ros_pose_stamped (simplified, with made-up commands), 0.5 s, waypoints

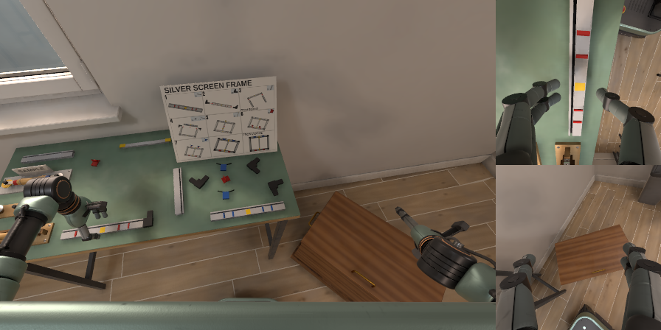R 336 -484 153, 50 -46 -73, -77 -63 -13, 126, tips 0 -75 146, 12 74 147, -12 74 147. L 390 492 47, -2 -1 -100, -99 -16 2, 53, tips 0 36 146, 12 -35 147, -12 -35 147. Base. Head 0 56. Camera 123 0 801, 56 0 -83, 0 -100 0
right_pose: {position: {x: 0.3363, y: -0.4843, z: 0.1534}, orientation: {x: 0.831, y: -0.420, z: 0.351, w: 0.102}}
right_gripper: {position: 0.1261}
right_thumb: {thumb_x: 0.0000, thumb_y: -0.0749, thumb_z: 0.1456}
right_index: {index_x: 0.0115, index_y: 0.0737, index_z: 0.1467}
right_middle: {middle_x: -0.0115, middle_y: 0.0737, middle_z: 0.1467}
left_pose: {position: {x: 0.3897, y: 0.4923, z: 0.0470}, orientation: {x: 0.763, y: -0.647, z: -0.007, w: 0.009}}
left_gripper: {position: 0.0535}
left_thumb: {thumb_x: 0.0000, thumb_y: 0.0358, thumb_z: 0.1456}
left_index: {index_x: 0.0115, index_y: -0.0351, index_z: 0.1468}
left_middle: {middle_x: -0.0115, middle_y: -0.0346, middle_z: 0.1469}
base: {forward: 0.0000, left: 0.0000, turn_left: 0.000}
head: {pan: 0.002, tilt: 0.978}

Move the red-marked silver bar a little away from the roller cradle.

right_pose: {position: {x: 0.3365, y: -0.4843, z: 0.1533}, orientation: {x: 0.831, y: -0.419, z: 0.351, w: 0.102}}
right_index: {index_x: 0.0115, index_y: 0.0736, index_z: 0.1468}
right_middle: {middle_x: -0.0115, middle_y: 0.0736, middle_z: 0.1468}
left_pose: {position: {x: 0.3903, y: 0.4959, z: 0.0192}, orientation: {x: 0.760, y: -0.650, z: -0.007, w: 0.003}}
left_gripper: {position: 0.0347}
left_thumb: {thumb_x: 0.0000, thumb_y: 0.0260, thumb_z: 0.1456}
left_index: {index_x: 0.0115, index_y: -0.0251, index_z: 0.1469}
left_middle: {middle_x: -0.0115, middle_y: -0.0240, middle_z: 0.1470}
base: {forward: 0.0000, left: -0.0001, turn_left: 0.000}
